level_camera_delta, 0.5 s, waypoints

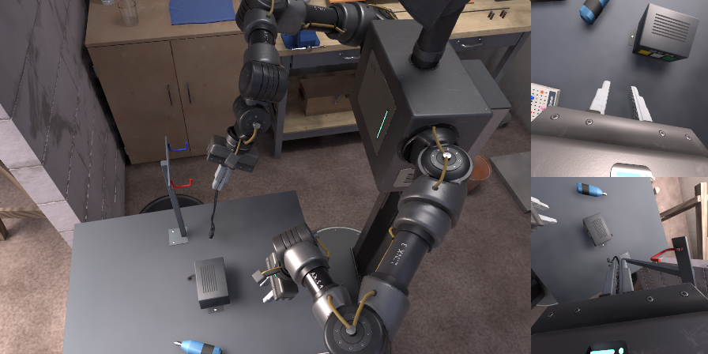R -89 779 561, -38 88 -27, -92 -40 0, 2. L 37 1009 381, -36 93 -7, -20 -1 98, 34. Camera 1975, 3 80 60, 100 -3 0

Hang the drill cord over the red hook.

R499452498505496506498 L501500500
